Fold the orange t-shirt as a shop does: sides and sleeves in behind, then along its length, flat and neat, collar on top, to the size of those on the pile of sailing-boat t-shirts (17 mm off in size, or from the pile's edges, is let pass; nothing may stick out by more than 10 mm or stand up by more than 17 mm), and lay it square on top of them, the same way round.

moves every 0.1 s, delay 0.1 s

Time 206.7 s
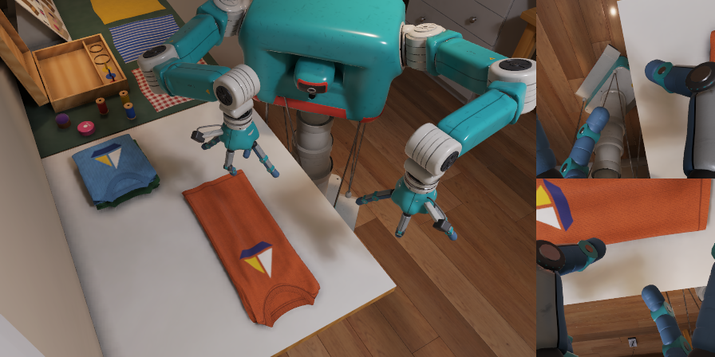C549 R488689429500600500546500589045t500471623i592500612m500529623r410500614e440660478 L572689387500600500456500410044t500529623i596500608m500471623r404500608e625640436

R497505495499518500500e497491502 L489505511500496500500
R497506495499518500500t500499500m500501500e498492501 L489506511500496500500t500501500m500499500
R497505495500518500500e500491502 L489506511500496501500
R497504495500518500500e500491501 L488505510499496501500
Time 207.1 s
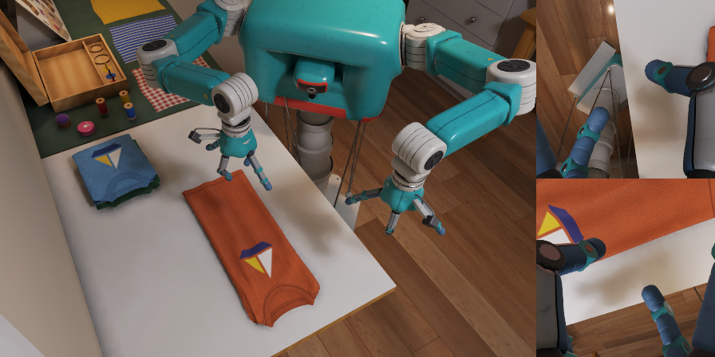C549 R486692426500600500565500576045t500471623i592500612m500529623r410500614e440657479 L568692390500600500461500408044t500529623i596500608m500471623r404500608e624640436

R498505495499518500500e501495500 L489505511500496500500
R498506495499518500500e501501499 L489506511500496500500
R497506494500518500500e502504499 L489507510500496500500
R498505494500518499500m500501500e502503499 L489505510500495501500t500501500m500499500
